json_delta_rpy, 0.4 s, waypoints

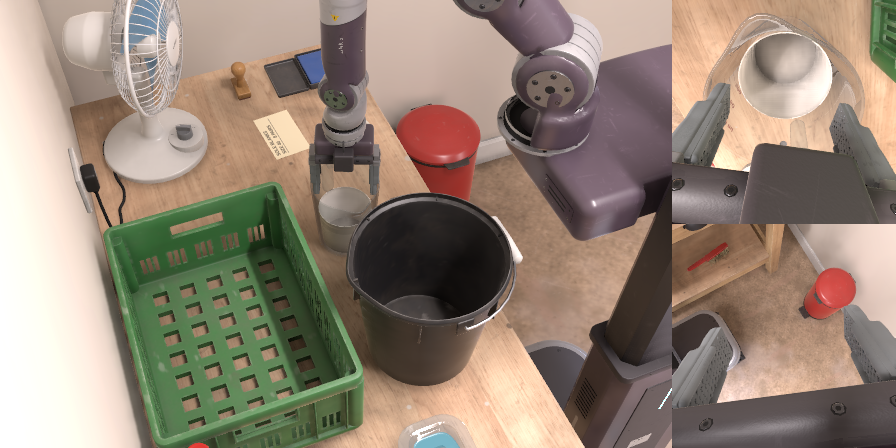R 347 -247 386, 39 48 -78, 90 -38 22, 94. L 252 420 141, 0 0 -100, 39 92 0, 86. Camera -632 748 1182, 60 -21 -77, -35 -94 -2

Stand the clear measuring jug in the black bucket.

{"right": {"position": {"x": -0.1, "y": 0.2, "z": 0.0}}, "left": {"position": {"x": 0.1, "y": 0.0, "z": 6.0}, "rotation": {"roll": 0.0, "pitch": -0.1, "yaw": 0.0}, "grip": 0.99}}
